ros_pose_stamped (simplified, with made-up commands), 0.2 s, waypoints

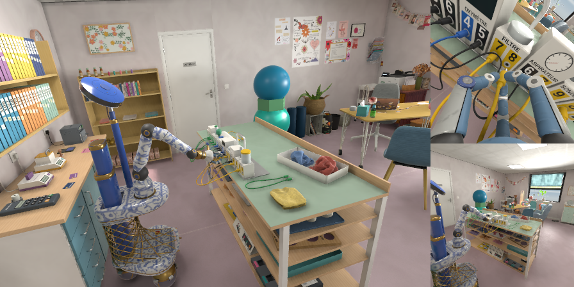R 648 -21 932, 85 31 -41, 33 -94 -3, 11, tips 0 -14 145, 12 6 145, -11 9 146. Base. Camera 295 -1567 1660, 19 91 -36, 97 -24 -8
pose: {position: {x: 0.6478, y: -0.0212, z: 0.9322}, orientation: {x: -0.830, y: -0.135, z: -0.531, w: 0.103}}
gripper: {position: 0.0114}
thumb: {thumb_x: 0.0000, thumb_y: -0.0138, thumb_z: 0.1449}
index: {index_x: 0.0117, index_y: 0.0058, index_z: 0.1453}
middle: {middle_x: -0.0112, middle_y: 0.0088, middle_z: 0.1456}
base: {forward: 0.0000, left: 0.0000, turn_left: 0.000}

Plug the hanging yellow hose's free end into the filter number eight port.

pose: {position: {x: 0.6686, y: -0.0119, z: 0.9102}, orientation: {x: -0.829, y: -0.097, z: -0.537, w: 0.125}}
gripper: {position: 0.0186}
thumb: {thumb_x: 0.0000, thumb_y: 0.0093, thumb_z: 0.1307}
index: {index_x: -0.0178, index_y: -0.0106, index_z: 0.1213}
middle: {middle_x: 0.0189, middle_y: -0.0103, middle_z: 0.1207}
base: {forward: 0.0001, left: 0.0000, turn_left: 0.000}
